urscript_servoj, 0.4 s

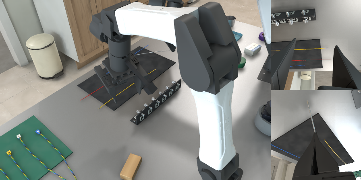R joints 23 25 86 59 82 -34, 418 -147 65, 11 20 -97, -85 53 1, 0. L joints 15 14 88 68 88 -12, 384 217 119, 15 -7 -99, 46 89 0, 75. Camera 42 630 620, 45 -59 -67, -83 -56 -6
servoj([0.4040, 0.4303, 1.5051, 1.0213, 1.4252, -0.5972]) # right
rq_move(255) # right
servoj([0.2602, 0.2457, 1.5404, 1.1883, 1.5379, -0.2133]) # left
rq_move(0) # left

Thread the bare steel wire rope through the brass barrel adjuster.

servoj([0.4187, 0.4019, 1.5470, 0.9735, 1.5046, -0.1742]) # right
servoj([0.4114, 0.1932, 1.6406, 1.0707, 1.4682, -0.4217]) # left
